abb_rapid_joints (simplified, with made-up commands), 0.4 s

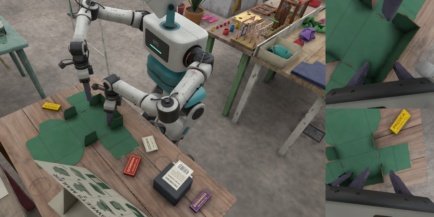R joints 107 25 -109 88 -72 77 -104, 495 -96 907, 0 5 -100, -29 -95 -5, 74. L joints 82 26 -91 101 -97 79 -147, 438 41 819, 3 -14 -99, -66 -74 8, 82. Torso joints 310. Base. Camera 735 824 1722, -44 -55 -71, -81 58 6
T_ROB_R: MoveAbsJ [107.1,24.7,-108.7,87.9,-72.2,77.3,-104.0], v10, fine, tool0;
T_ROB_R: g_MoveTo 73.8;
T_ROB_L: MoveAbsJ [82.1,26.3,-91.3,100.7,-97.3,78.6,-146.8], v10, fine, tool0;
T_ROB_L: g_MoveTo 81.9;
Set_torso [310.1];
Set_base [0.0,0.0,0.0];

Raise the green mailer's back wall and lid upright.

T_ROB_R: MoveAbsJ [105.8,20.8,-109.3,78.7,-70.9,78.0,-93.1], v100, fine, tool0;
T_ROB_R: g_MoveTo 87.7;
T_ROB_L: MoveAbsJ [81.0,26.8,-91.2,99.9,-96.8,77.4,-148.4], v20, fine, tool0;
